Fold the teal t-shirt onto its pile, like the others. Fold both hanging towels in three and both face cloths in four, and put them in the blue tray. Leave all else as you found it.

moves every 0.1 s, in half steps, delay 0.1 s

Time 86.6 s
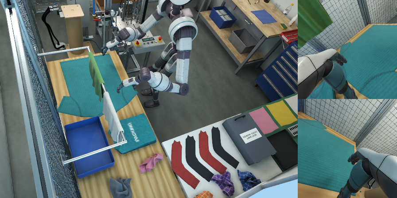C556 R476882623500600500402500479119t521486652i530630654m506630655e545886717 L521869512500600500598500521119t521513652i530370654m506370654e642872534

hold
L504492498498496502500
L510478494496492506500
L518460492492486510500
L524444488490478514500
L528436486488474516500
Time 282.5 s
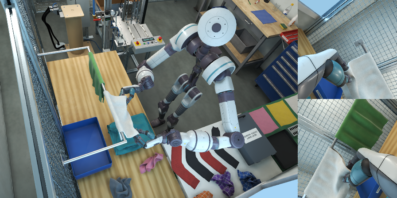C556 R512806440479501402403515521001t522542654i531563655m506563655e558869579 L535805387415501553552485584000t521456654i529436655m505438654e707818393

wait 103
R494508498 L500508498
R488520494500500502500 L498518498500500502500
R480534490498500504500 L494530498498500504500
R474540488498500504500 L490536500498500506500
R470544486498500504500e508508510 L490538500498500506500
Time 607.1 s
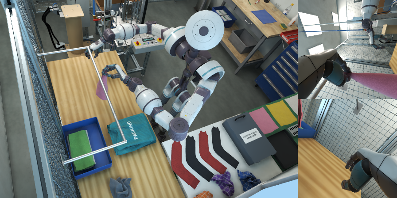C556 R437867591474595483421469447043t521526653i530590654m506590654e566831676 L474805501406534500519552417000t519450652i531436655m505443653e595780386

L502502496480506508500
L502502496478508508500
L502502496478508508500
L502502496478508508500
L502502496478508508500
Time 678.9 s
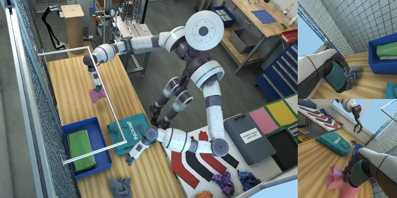C556 R461871507503600494541493409000t520542653i531561654m506561654e513839617 L536862364490598485554518582040t521472653i530412654m505412655e670810373

hold
hold
R500496500500506500500
R500492500498512500500
R500486500496518500500
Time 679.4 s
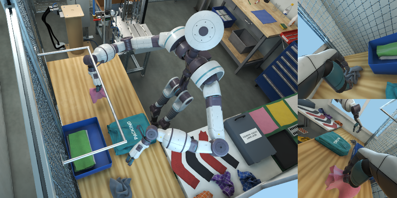C556 R461870507503600494538493408000t520542653i531561654m506561655e513839618 L536862364490598486554518582040t521472653i530412654m505412655e670810373

R500484498496524498500
R500484498496526498500e512496528
R502484498494526500500
R500482498494526500500
R502486498494526500500
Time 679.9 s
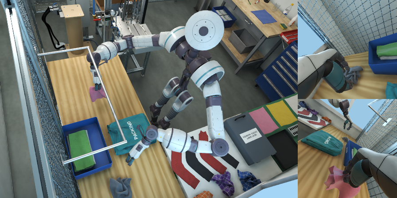C556 R461866506501599489517489402000t519542653i531560654m506561655e516838624 L536862364490598485554518582040t521472653i530412654m505412655e670809373

R500486498496526500500
R500486498496526500500
R500486496494526500500
R502486496494526500500
R500486496496526500500
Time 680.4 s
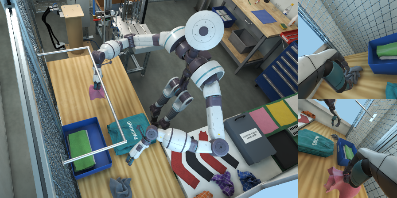C556 R461862505499599485493485401000t519542653i531560654m506562655e519839629 L536862364490598486554518582040t521472653i530412654m505412655e670809373

R500488496496526500500
R500488494494526502500
R502490496494526502500
R502488496496526504500
R502488494496526504500
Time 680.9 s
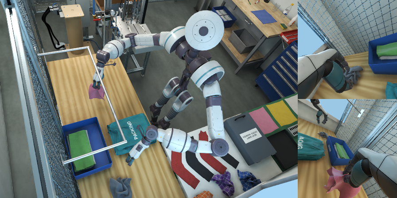C556 R461859504495598482470481406000t518542653i531560654m506562655e522840633 L536862364490598486554518582040t521472653i530412654m505412655e670809373

R502490494496526504500
R500490494496526504500
R500490494496526504500
R502492492496526504500
R502492492496528504500
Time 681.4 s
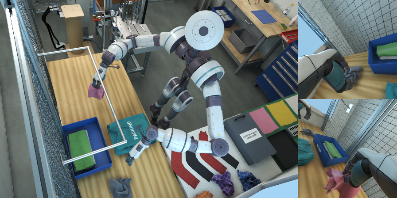C556 R461856502487597480450476417000t518542653i531560654m506562655e525844633 L536862364490598486554518582040t521472653i530412654m505412655e670809373

R502490492496526504500
R502490492496526504500
R500490490496526504500
R500492490496526504500
R502494490496526504500
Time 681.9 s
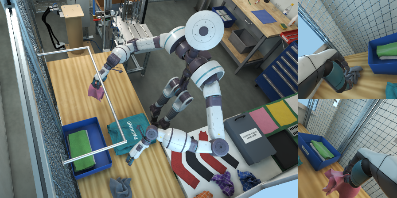C556 R461853500480596480432471432000t517542653i531560654m506563655e529851628 L536862365490598485554518582040t521472653i530412654m505412655e670809373

R502496492498522502500
R502496494498516502500
L500500500
Rt508535486
hold
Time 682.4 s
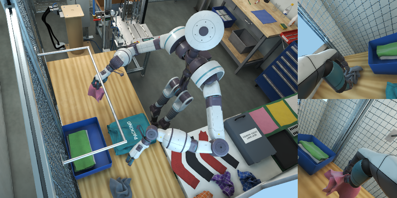C556 R461852498475595481424469443000t517542653i531559654m506563655e531857622 L536862364490598486554518582040t521472653i530412654m505412655e670809373

hold
hold
hold
hold
hold
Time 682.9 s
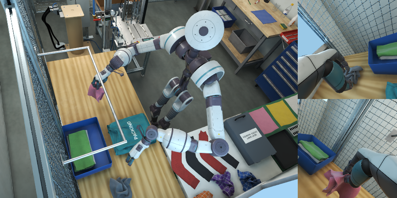C556 R461852499475595481424469443000t517542653i531559654m506563655e531857622 L536862364490598485554518582040t521472653i530412654m505412655e670810373

hold
hold
hold
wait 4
R492504498498502504500
R484510496494504510500
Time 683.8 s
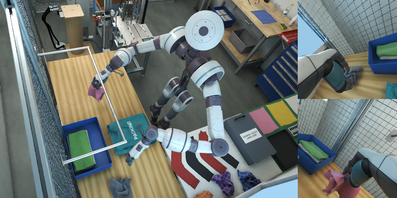C556 R460852499475595481424468443000t517542653i531559654m506563655e531857622 L536862364490598485554518582040t521472653i530412654m505412655e670810373

R474518494490504514500
R468522494488506520500
R466526494486508522500m501487493
R466528494484508522500
R466528494484506522500
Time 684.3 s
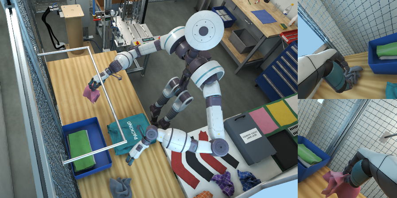C556 R452857497460588474427452451000t516542653i531559654m505563656e538863621 L536862365490598486554518582040t521472653i530412654m505412655e670810373

R468532492486506524500
R462540492486508524500
R456550491486508524500
R454558491486508524500
R454562491488510522500
